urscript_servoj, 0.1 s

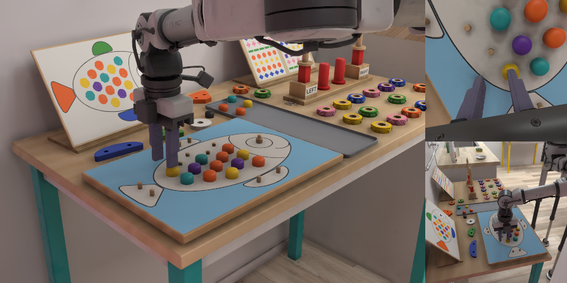R joints -68 98 104 106 86 75 73, 704 137 814, 0 1 -100, -94 34 0, 31. Torso joints 605. Base. Camera 254 838 1200, 41 -82 -40, -89 -45 -1
servoj([-1.1803, 1.7185, 1.8127, 1.8576, 1.5005, 1.3033, 1.2692])
rq_move(183)
set_torso([0.605])
set_base([0.000, 0.000, 0.0000])

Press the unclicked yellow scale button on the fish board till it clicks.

servoj([-1.1803, 1.6999, 1.8341, 1.8540, 1.5229, 1.2815, 1.2696])
rq_move(184)
set_torso([0.603])
